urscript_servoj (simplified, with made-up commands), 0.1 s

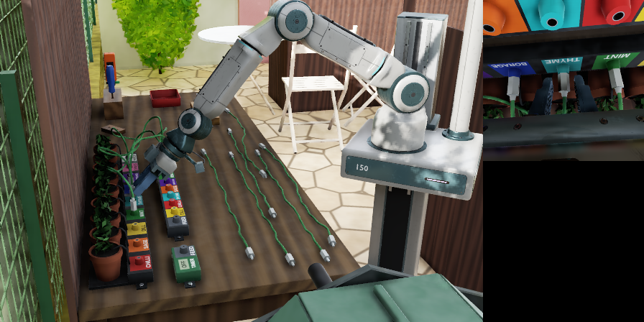R joints 53 53 6 87 46 -7 -47, 537 -559 64, 43 -54 -72, 78 63 0, 29. Torso joints 563. Base. Camera 1598 255 699, -83 -40 -39, -44 90 0
servoj([0.9222, 0.9305, 0.1003, 1.5221, 0.7953, -0.1145, -0.8266])
rq_move(189)
set_torso([0.563])
set_base([0.000, 0.000, 0.0000])

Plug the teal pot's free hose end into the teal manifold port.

servoj([0.9357, 0.8245, 0.1160, 1.6388, 0.7846, -0.1215, -0.8166])
